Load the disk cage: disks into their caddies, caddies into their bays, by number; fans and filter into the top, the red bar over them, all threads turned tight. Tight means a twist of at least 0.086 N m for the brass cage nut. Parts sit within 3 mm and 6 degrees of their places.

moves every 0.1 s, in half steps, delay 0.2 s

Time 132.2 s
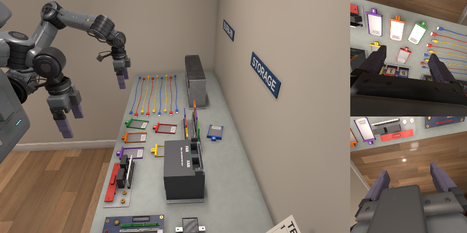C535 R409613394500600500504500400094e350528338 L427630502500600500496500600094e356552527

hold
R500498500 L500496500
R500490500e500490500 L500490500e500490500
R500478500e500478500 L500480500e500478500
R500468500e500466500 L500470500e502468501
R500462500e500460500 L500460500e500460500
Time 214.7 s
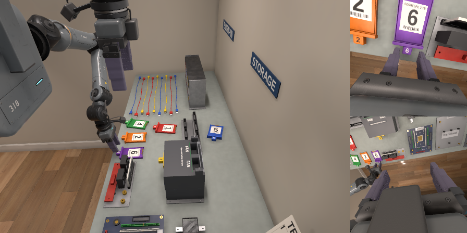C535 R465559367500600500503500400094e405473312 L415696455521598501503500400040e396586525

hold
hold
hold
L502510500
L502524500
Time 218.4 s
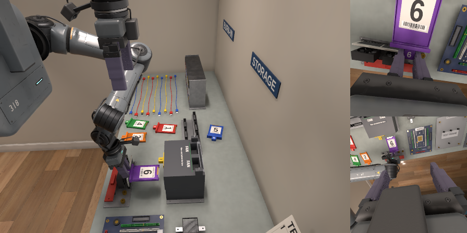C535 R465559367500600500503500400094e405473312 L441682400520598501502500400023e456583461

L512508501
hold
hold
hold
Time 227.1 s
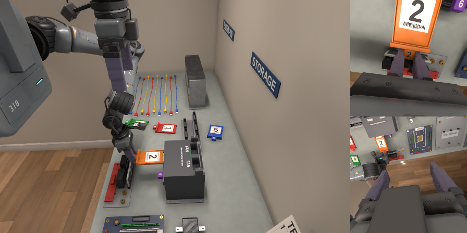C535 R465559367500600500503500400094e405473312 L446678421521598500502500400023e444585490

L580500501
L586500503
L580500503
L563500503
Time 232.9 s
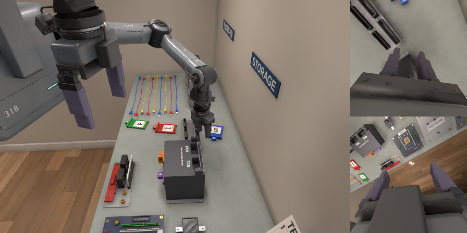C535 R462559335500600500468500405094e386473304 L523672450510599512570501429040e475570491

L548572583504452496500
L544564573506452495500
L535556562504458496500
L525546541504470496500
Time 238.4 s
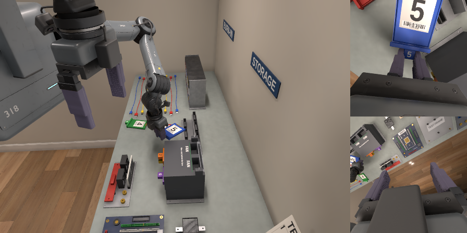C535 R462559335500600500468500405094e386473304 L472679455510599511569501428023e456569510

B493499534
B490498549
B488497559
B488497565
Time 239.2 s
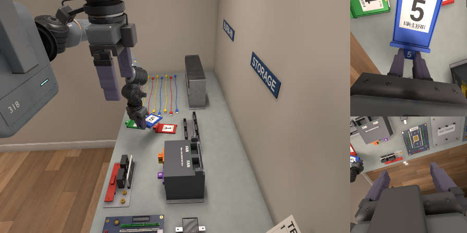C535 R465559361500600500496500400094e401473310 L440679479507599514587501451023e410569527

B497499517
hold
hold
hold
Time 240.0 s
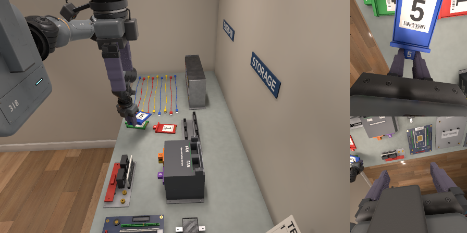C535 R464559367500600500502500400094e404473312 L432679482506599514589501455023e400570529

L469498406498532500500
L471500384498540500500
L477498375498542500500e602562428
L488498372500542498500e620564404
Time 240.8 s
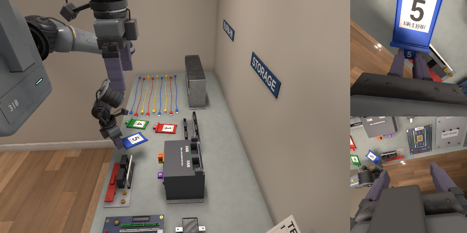C535 R464559367500600500502500400094e404473312 L425678434513599507552499415023e438588496

L517496372501544496500e590446314
L523498388503540497500e557446341
L530498411503536497500e527464396
L540498444501530496500e510478457
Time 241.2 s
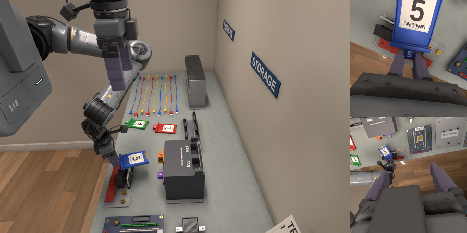C535 R464559367500600500502500400094e404473312 L429678408518598504524499403023e458579458

L552498473501524496500
L555500493500516498500e501492529
L552500498499510498500e497498536
L534502502500506498500
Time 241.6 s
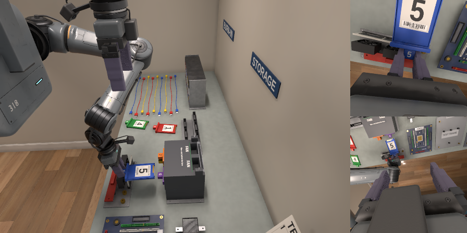C535 R464559367500600500502500400094e404473312 L439678400520598501505500400023e459575455

L518500500
L504500499
hold
hold
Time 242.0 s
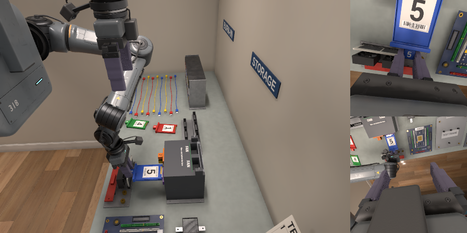C535 R464559367500600500502500400094e404473311 L444678400521598501502500400023e459575458

L512500503
L526500502
L547498503
L563498503
L580500503
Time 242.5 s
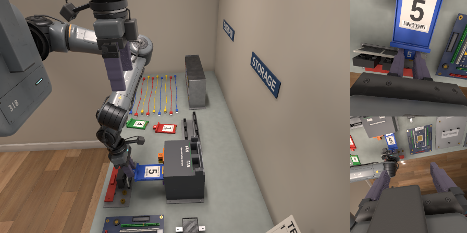C535 R464559367500600500502500400094e404473311 L447678401521598501502500400023e459574460

L586500502498500500500
L578498502e502482509
L561498502
L543500502
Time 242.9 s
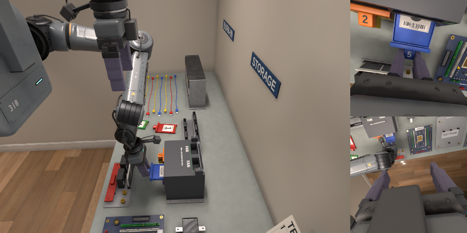C535 R464559367500600500502500400094e404473311 L465678401520598500502500400023e459570463

L526500502
hold
hold
L506498501
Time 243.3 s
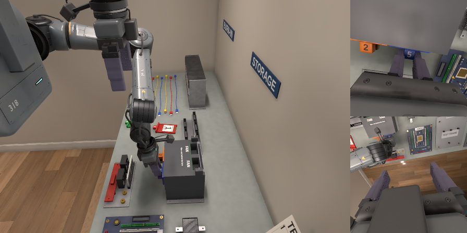C535 R464560367500600500502500400094e404473311 L472678401520598500503500400023e459569463

hold
hold
hold
L506500501500500498513
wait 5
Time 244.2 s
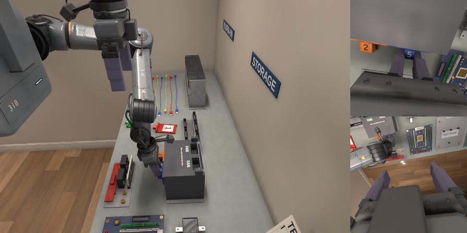C535 R464559367500600500502500400094e404473311 L473678401520598500502500400035e459569463

L502496500
L496484499
L489474502500500500504
L483472512500500500500
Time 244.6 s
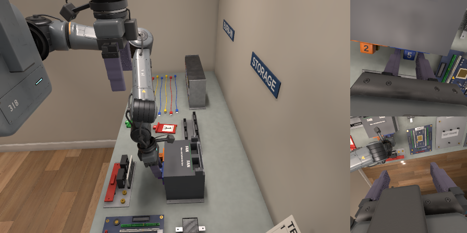C535 R464559367500600500502500400094e404473311 L472678401520598500502500400036e459569463

L481474528
L481486559500502500500
L485496589
L486500610500504500500e465478601
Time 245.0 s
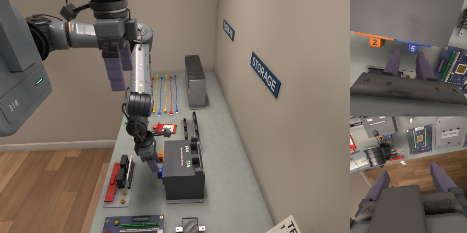C535 R464559367500600500502500400094e404473311 L469672405521598500502500400040e458565471

L484500618
L483502621500504500500
L483506619500504500500e418502618
L486512618500504500500e402514614
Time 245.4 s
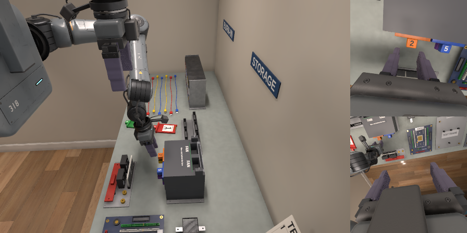C535 R464559367500600500502500400094e404474311 L466672430521598500500500400040e448561495

L485518620500504500500e393516602
L483526619500506500500e393512585
L484532618500508500500e395512569
L485538614500508500500e405510553
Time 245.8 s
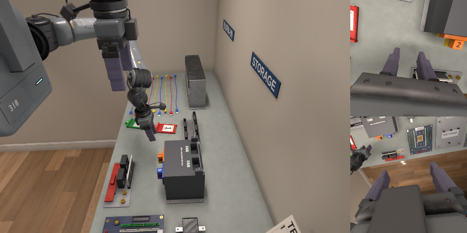C535 R464560367500600500502500400094e404473311 L463675456521598499496500400040e426564518

L485544612500508500500
L486546610500508500500
L486546610500508500500e441510521
L487544604500506498500e451512515
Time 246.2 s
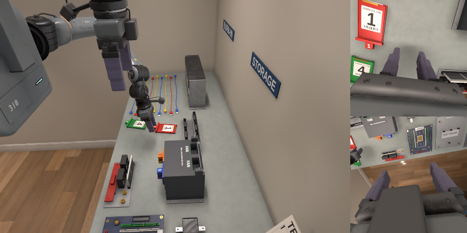C535 R464559367500600500502500400094e405473311 L459684481520598498491500400040e408565527

L488542592500506498500e473504508
L492538566e494506501
L496532540500502500500
L496522517
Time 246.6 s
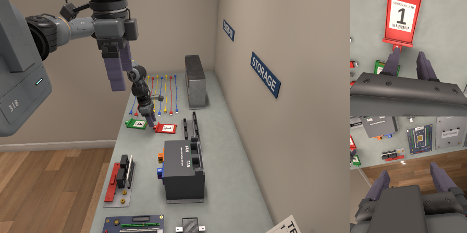C535 R464559367500600500502500400094e404473311 L457693503521598497486500401040e401567529

L499510504
hold
hold
hold
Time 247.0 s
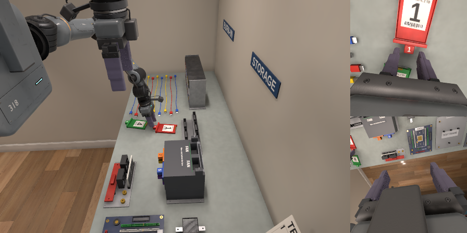C535 R464559367500600500502500400094e405473311 L456697506520598496485499401040e402568528

hold
hold
hold
L502500499
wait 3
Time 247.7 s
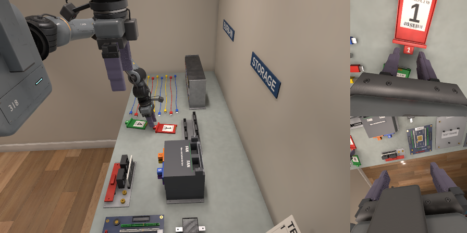C535 R464559367500600500502500400094e405473311 L457697506520598496485500401040e402568528

L500510500
L500522500
L502530500
L502532500
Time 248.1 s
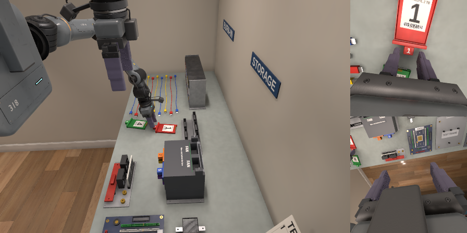C535 R464559367500600500502500400094e405473311 L457700506520598496485500401040e404569528

L502520499
L500508498500500500474e496512499
hold
L498502501
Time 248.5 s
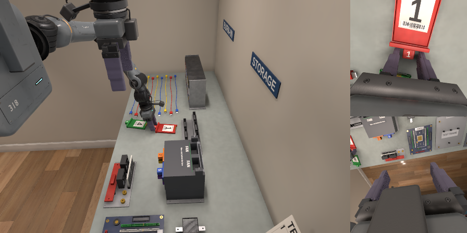C535 R464559367500600500502500400094e404473311 L457704506521598496485499401040e406573526

L500500500
hold
hold
hold
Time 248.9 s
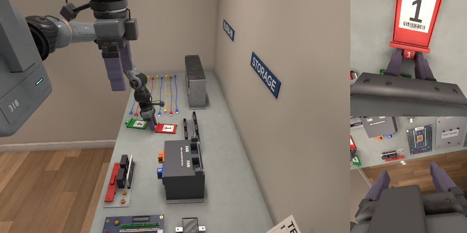C535 R464559367500600500502500400094e404473312 L457704506520598497485500401023e405573526

hold
L500496500
L500482500
L499464496
L489450477500498500500
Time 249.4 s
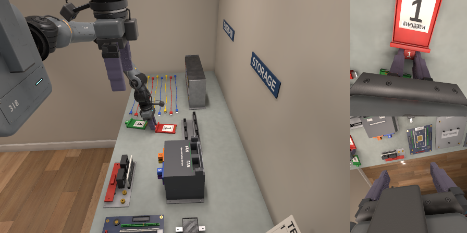C535 R464559367500600500502500400094e404473312 L457703506520598497485500401023e404572527

L478444456500496500500
L466438430500494500500
L458430412500494500500
L456426403500494500500
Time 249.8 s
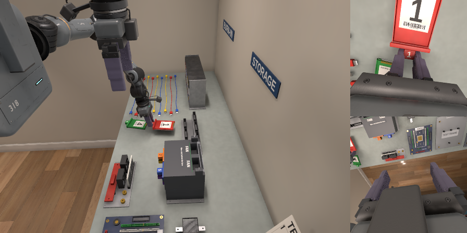C535 R464559367500600500502500400094e404473311 L452691497520598497488500401023e398567530

L454426402500492500500
L457432397500492500500
L461440390500492500500e550506489
L473456382500494500500e596520468
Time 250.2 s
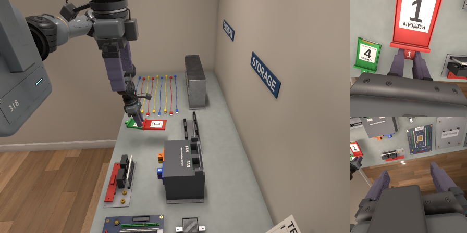C535 R464559367500600500502500400094e404473311 L442675475521598499494500400023e396564531

L483472376500494502500e637532443
L496490373500494502500e659544411
L506506374500494500500e658550384
L509514377500494500500e639546367
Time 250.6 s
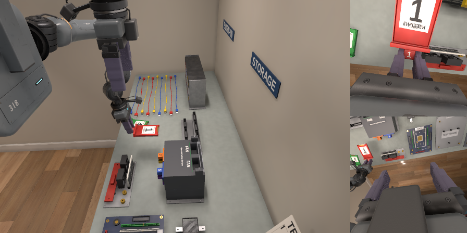C535 R464559367500600500502500400094e404473312 L438668449521598500499500400023e422571518

L511516385e618524360
L517514412500496500500e583506388
L524510444e543502434
L518506476e514502475
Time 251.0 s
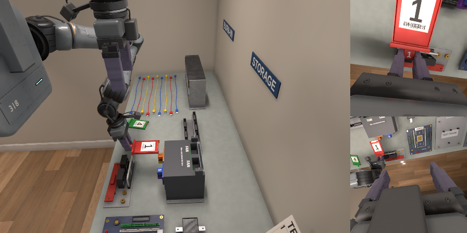C535 R464559367500600500502500400094e404473312 L441671425521598501502500400023e447577490

L510502492
hold
hold
hold
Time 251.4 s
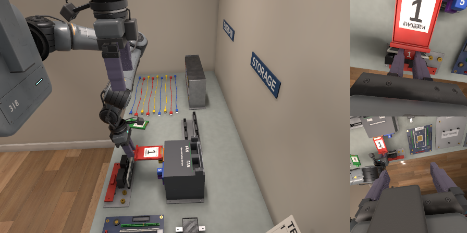C535 R464559367500600500502500400094e404473312 L443672421520598501502500400023e449577487

L512500501
L526500502
L545498503
L563498503
L580500503
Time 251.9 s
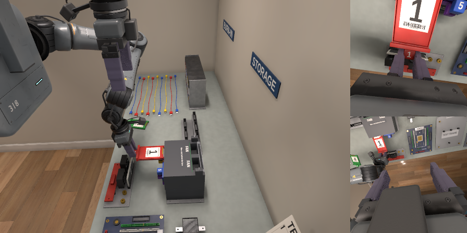C535 R464559367500600500502500400094e404473311 L447672422521598500502500400023e449576488

L588500503
L580500503
L563500503e507484496
L541500502e506490493
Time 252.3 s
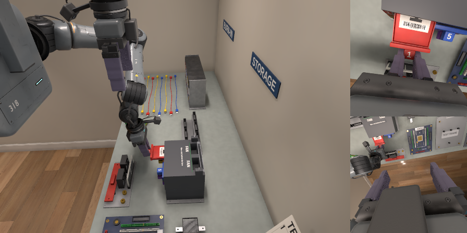C535 R464559367500600500502500400094e404473312 L464672422520598501502500400023e449573489

L526500502e502496499
L512500501
hold
hold
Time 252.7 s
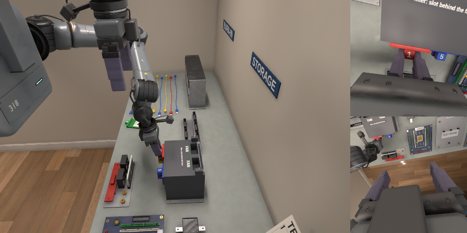C535 R464560367500600500502500400094e404474312 L472672422520598501502500400023e450572488

hold
L506500501500500498513
hold
hold
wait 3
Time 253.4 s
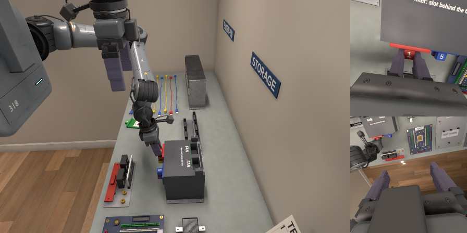C535 R464559367500600500502500400094e404473312 L472672422520598501502500400034e450572488

L504496499
L496484499
L487472501499500498504
L476472515
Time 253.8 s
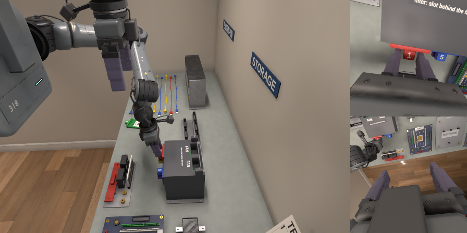C535 R464559367500600500502500400094e404473312 L472670422520598501502500400036e450571488

L468480531500502500500
L459496560502504500500
L448510586500506500500
L440516603500508502500
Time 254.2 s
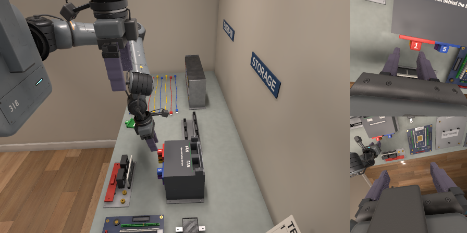C535 R464559367500600500502500400094e404474311 L465666429521598500501500400040e446569497

L437518608500508502500
L437518608500508500500e382484597
L436520610500508500500e370480586
L439522609500508500500e361480573
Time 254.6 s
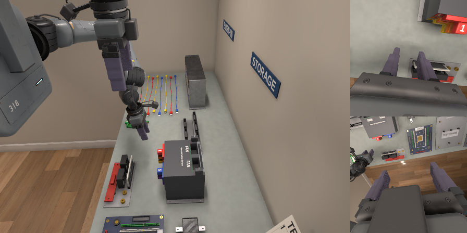C535 R464559367500600500502500400094e404473311 L452670453520598499495500400040e423567519

L437528608500508500500
L439532607500508500500
L441536607500508500500
L440540605500508500500
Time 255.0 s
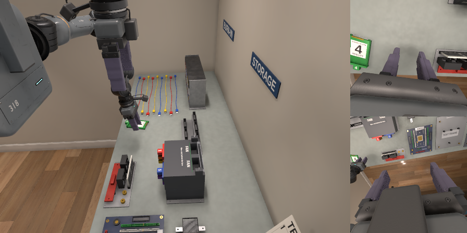C535 R464559367500600500502500400094e404473311 L439676476520598498489500401040e393563531

L440542605500508498500
L442544605500510498500
L442544603500510500500
L446542596500508500500
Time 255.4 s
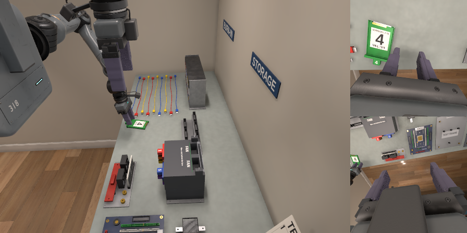C535 R464559367500600500502500400094e404473311 L425685500520598496483500401040e374558533

L450540587500506500500
L464536565500506500500
L478534540
L490522516
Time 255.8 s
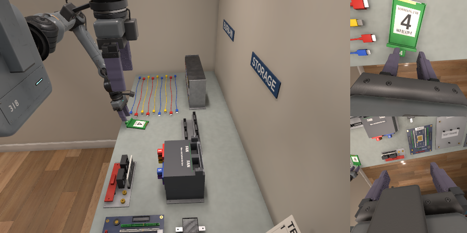C535 R464559367500600500502500400094e404473311 L415694519520598495478500403040e371557533

L497510505
hold
hold
hold
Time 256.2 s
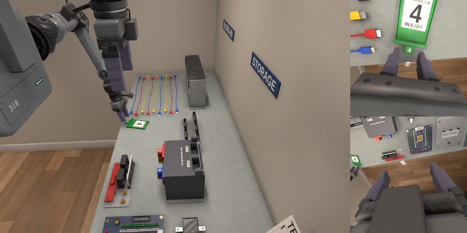C535 R464559367500600500502500400094e404473312 L414697521520598495477500403040e373558533

L502510499
L502522499
L503530497
L501532496
L500522498
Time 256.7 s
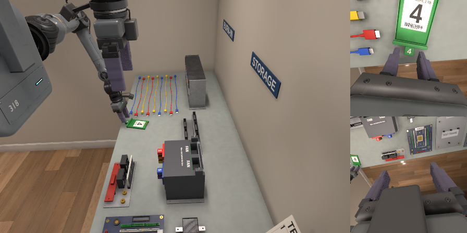C535 R464559367500600500502500400094e404473312 L414700521520598495477500403040e378561533

L500508500500500500474
L500502502
hold
hold
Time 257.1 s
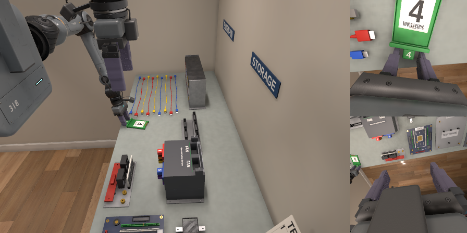C535 R464559367500600500502500400094e404473312 L414704520520598495477500403040e381563533

hold
hold
L500496500
L500482500
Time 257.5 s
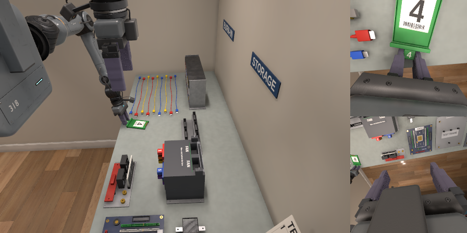C535 R464559367500600500502500400094e404473312 L414704520520598495477500403023e381563533

L501466496
L499458479
L494456455500498500500
L491450426500496500500e471474501
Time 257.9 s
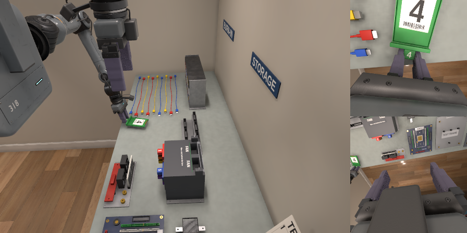C535 R464559367500600500502500400094e404473311 L414698518520598495477500403023e375559533

L489446403500494500500e477478501
L490446390500492500500e484488498
L492450387498494500500e498498501
L502454383499494498500
